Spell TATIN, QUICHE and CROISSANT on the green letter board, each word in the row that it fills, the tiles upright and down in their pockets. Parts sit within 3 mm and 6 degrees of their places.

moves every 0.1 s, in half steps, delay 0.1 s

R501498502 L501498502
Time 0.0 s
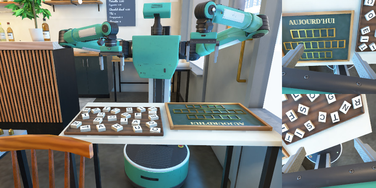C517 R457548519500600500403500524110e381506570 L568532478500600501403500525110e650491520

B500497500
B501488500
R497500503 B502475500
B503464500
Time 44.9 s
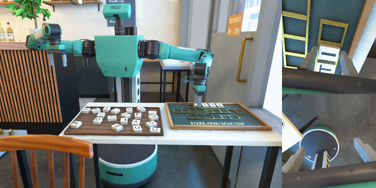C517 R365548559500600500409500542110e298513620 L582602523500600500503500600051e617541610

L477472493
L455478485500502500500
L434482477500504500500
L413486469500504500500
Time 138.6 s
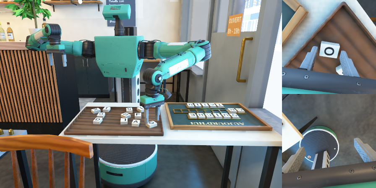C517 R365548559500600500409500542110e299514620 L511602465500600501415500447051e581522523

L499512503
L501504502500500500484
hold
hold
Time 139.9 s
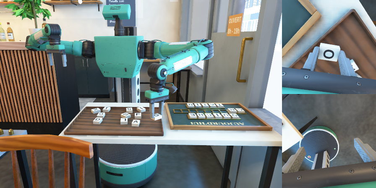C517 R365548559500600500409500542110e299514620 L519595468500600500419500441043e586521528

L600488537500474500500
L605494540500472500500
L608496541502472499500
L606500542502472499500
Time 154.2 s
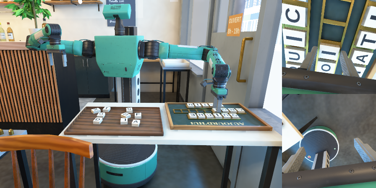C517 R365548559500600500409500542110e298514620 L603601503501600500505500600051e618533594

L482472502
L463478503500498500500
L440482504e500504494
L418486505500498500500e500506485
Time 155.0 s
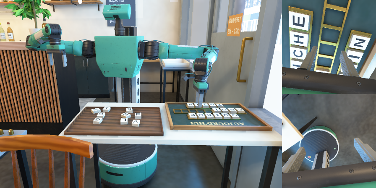C517 R365548559500600500409500542110e299514620 L572594505501600500501500600051e617531586

L387498507500496500500
L387498507
L389498508501496502500
L387498509499496503500
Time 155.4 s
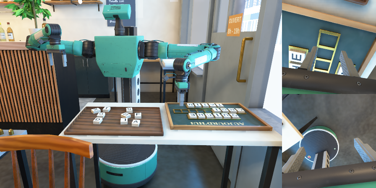C517 R365548559500600500409500542110e299514620 L550594507501600500498500600051e615528575

Re500500500 L387498509499496503500e464476407
L385498507
L387496507501496502500
L387498509
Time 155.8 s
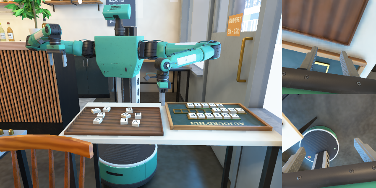C517 R365548559500600500409500542110e299514620 L521594508501600500495500600051e604522549

L387498507500496500500e422478395
L389502506e415480399
L387504507501496502500e411486406
L398510509e409494420
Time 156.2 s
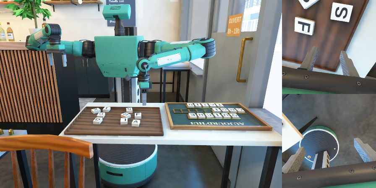C517 R365548559500600500409500542110e299514620 L499594510501600500492500600051e590519531

L416514508499498503500
L439514505
L463512503
L482508502
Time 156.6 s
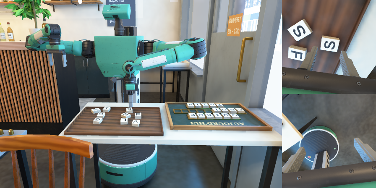C517 R365548559500600500409500542110e299514620 L481598511501600500491500600051e571519516

L494504502500498500500
L501500502
hold
hold
hold
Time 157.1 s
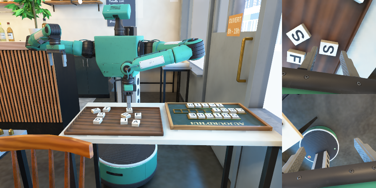C517 R365548559500600500409500542110e299514620 L481599511501600500490500599051e570519515

hold
L504500501
hold
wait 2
L501510502
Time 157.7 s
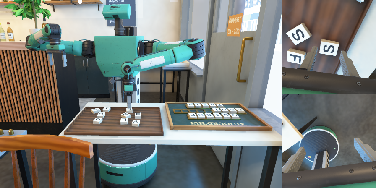C517 R365548559500600500409500542110e299514620 L481599511501600500490500599051e571519516

L501522502
L501526502
L500522500
L501514502
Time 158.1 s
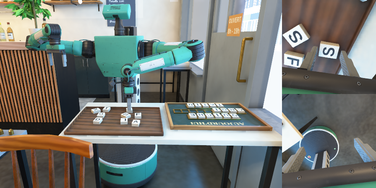C517 R365548559500600500409500542110e299514620 L481604511501600500490500599051e570522515

L501504502500500500484
hold
hold
hold
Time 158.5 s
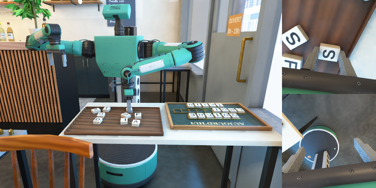C517 R365548559500600500409500542110e299514620 L481605511501600500490500599043e569523515

L503496501
L503480501498500501491
L503464501e506480505
L511462503e511476509
L525466500
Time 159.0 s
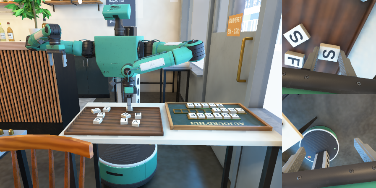C517 R365548559500600500409500542110e299514620 L481601511500600499490501599043e570520516

L550470499500502500500
L573476498
L596484497500504500500
L609490495502504499500
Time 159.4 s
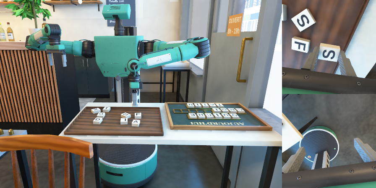C517 R365548559500600500409500542110e299514620 L491594510500600499491501600043e581518523

L616494495502504499500e584510593
L616498495499504498500
L616498495499504498500
L616500495499504498500
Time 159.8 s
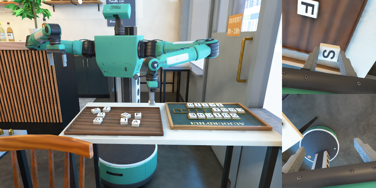C517 R365548559500600500409500542110e298513620 L519593508500600500495500600043e604522550

L616498495499504498500
L616498495499504498500
L614498495500504500500
L614500495500504500500e522524581
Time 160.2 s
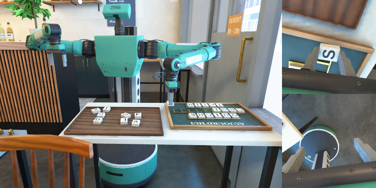C517 R365548559500600500409500542110e298513620 L542593507500600500498500600043e612526567

L614498495499504498500e515526573
L614498495499504498500e512522563
L614502495499504498500e509514556
L612508496499504498500e506510544
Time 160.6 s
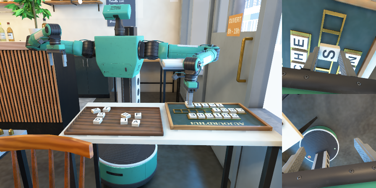C517 R365548559500600500409500542110e299514620 L568593505499600500501500600043e617531584

L596512497e501512531
L573514498499502498500
L547514497
L530514501
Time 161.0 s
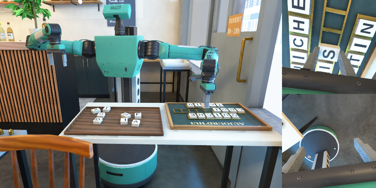C517 R365547559500600500409500542110e299513620 L589596504500600500504500600043e618534592

L513506500
hold
hold
hold
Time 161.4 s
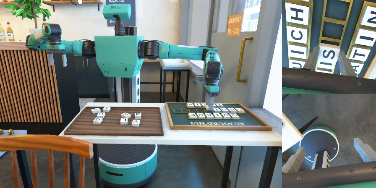C517 R365548559500600500409500542110e299514620 L593598503500600500504500600043e618534593

hold
hold
L496496501
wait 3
L499504503500502500500
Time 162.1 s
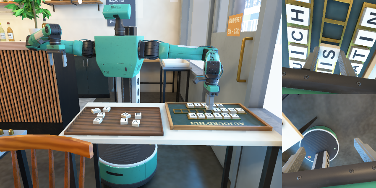C517 R365548559500600500409500542110e299514620 L592598503500600500504500600043e618534593

L499510504
L499514504
L499514503
L498512501
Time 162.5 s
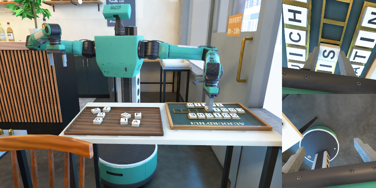C517 R365548559500600500409500542110e299514620 L592601504500600500505500600043e618533593

L501512502
hold
L499500503
hold
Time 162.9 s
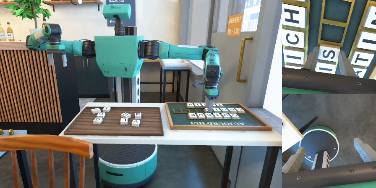C517 R365548559500600500409500542110e299514620 L593603504500600500505500600043e618533592

hold
L499500503500500500510
L499500503500500500508
hold
hold
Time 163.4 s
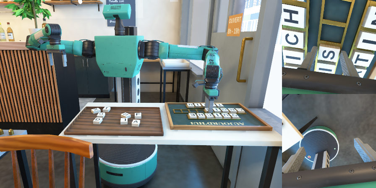C517 R365548559500600500409500542110e299514620 L592603504500600500505500600051e618533592

L500488500
L500474500
L492466502500498500500
L482468502500496500500
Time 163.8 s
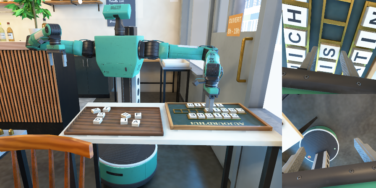C517 R365548559500600500409500542110e299514620 L592599504500600500504500600051e618533593

L463476497500492500500
L439480494500488500500
L413484492500484500500e494496456
L394488490500478500500
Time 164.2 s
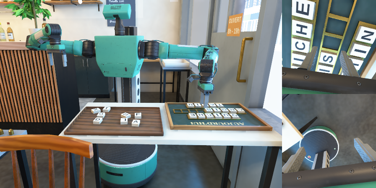C517 R365548559500600500409500542110e299514620 L579595502501600500495500600051e617532587

L383492487500476500500
L381496488501476502500
L381498488499476503500
L383498487498476501500
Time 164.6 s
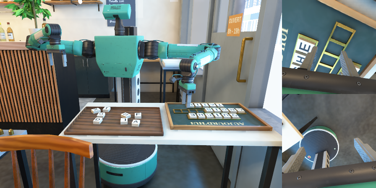C517 R365548559500600500409500542110e299514620 L553594499501600500476500597051e613527569

L381498488500476500500
L383498489501476502500
L381498488499474503500e443474399
L381496488499474503500e434472399
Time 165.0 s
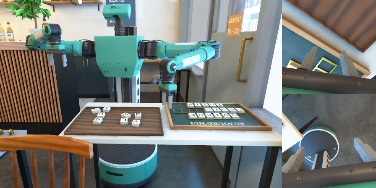C517 R365548559500600500409500542110e299514620 L526595497501600500458501591051e602522547

L383496489501476502500e427476404
L383498487501476502500
L384500486500476500500
L383504489498476501500
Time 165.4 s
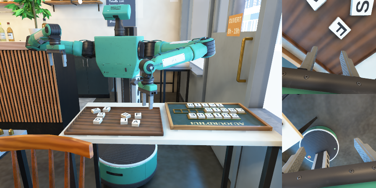C517 R365548559500600500409500542110e299514620 L503594494501600500444500583051e589518531

L392508490499478503500e411496430
L412512492501482502500e424498446
L437514495501486502500e444504463
L461514498499492503500
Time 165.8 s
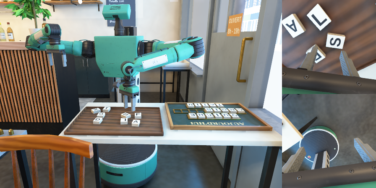C517 R365548559500600500409500542110e299514620 L480597492501600501431500572051e567517514

L480508498
L496502499
hold
hold
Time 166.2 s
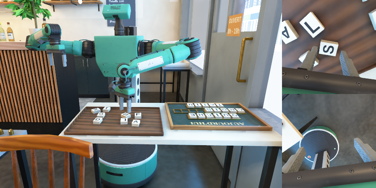C517 R365548559500600500409500542110e299514620 L477599491500600500430500571051e565518512

hold
L501500502500498500500
L504500501
hold
hold
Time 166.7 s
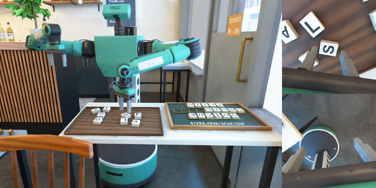C517 R365548559500600500409500542110e299514620 L478599491500600500429500571051e565518512

hold
L501510502500502500500
L501522504
L501526502498502501500
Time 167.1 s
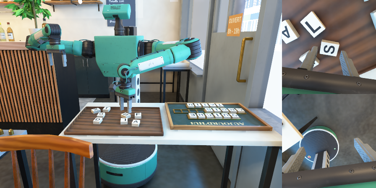C517 R365548559500600500409500542110e299514620 L478600491500600500430500571051e565519512

L501522502
L501514502
L501506502
hold
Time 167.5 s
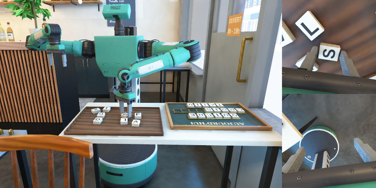C517 R365548559500600500409500542110e299514620 L478605492500600499430500572051e564521512

hold
L501498502500500500484
hold
hold
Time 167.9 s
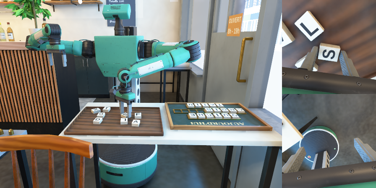C517 R365548559500600500409500542110e299514620 L477605492500600500430500572043e564521512

hold
L501488502
L501470502500500500491
L507460502
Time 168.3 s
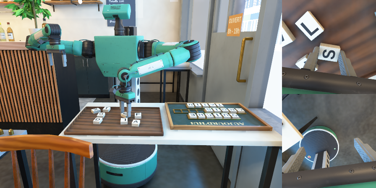C517 R365548559500600500409500542110e299514620 L477603492500600500430500572043e564521512

L518464503500504500500e518480511
L535468506500508500500e531484519
L557474509500512500500e550490532
L580480512500516500500e567494546
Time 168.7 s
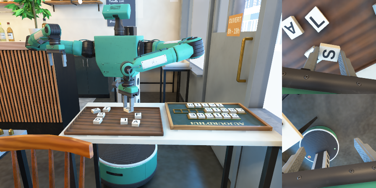C517 R365548559500600500409500542110e299514620 L483596492500600499433500575043e569517515

L597486515502522499500
L605490515500524500500
L607496514499524498500
L607500514499524498500
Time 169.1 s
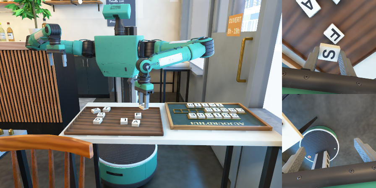C517 R365548559500600500409500542110e298514620 L505593495499600499447500585043e587518528

L606500517502522499500
L606498517501522497500
L607498514499524498500
L607498514500524500500
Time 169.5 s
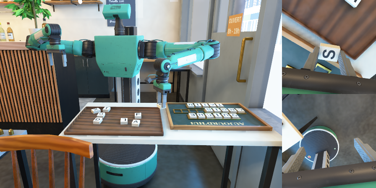C517 R365548559500600500409500542110e298514620 L531593498500600500465500594043e606523553

L608500516500524500500
L606500517499524498500
L606498517499524498500
L605500515499524498500e519522578
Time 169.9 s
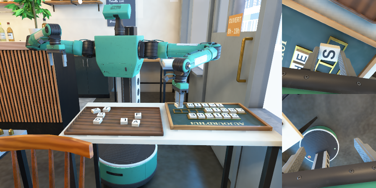C517 R365548559500600500409500542110e298514620 L556593501499600500484500599043e614527573

L605506515499524498500e515526573
L597510515499522498500e509526560
L580514512500518500500e505516542
L557516509500512500500
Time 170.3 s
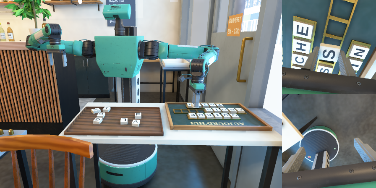C517 R365548559500600500409500542110e299514620 L575595503499600500499500600043e617532585

L536514507499508498500
L516508503
L505502503
hold
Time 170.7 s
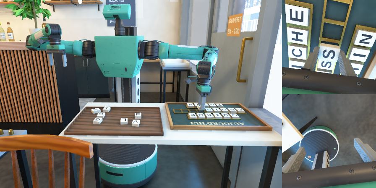C517 R365548559500600500409500542110e299514620 L582598504500600500504500600043e617533590

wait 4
L497496503
hold
hold
hold
